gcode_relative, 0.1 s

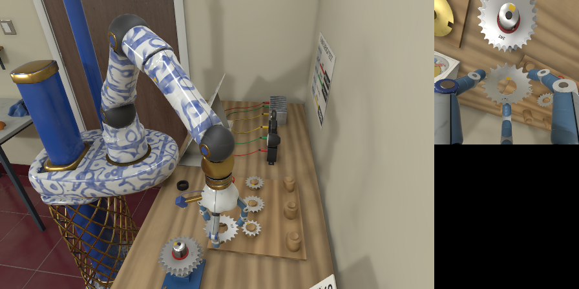R 392 -355 987, 1 0 -100, 23 97 0, 83, tips 0 -49 146, 43 25 146, -43 25 146. Base. Camera 403 -838 1553, -2 84 -55, 100 0 -3

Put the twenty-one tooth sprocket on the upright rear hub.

G91 G1 X-22.6 Y-6.0 Z1.5 A0.0 B0.0 C-2.8 S68.1
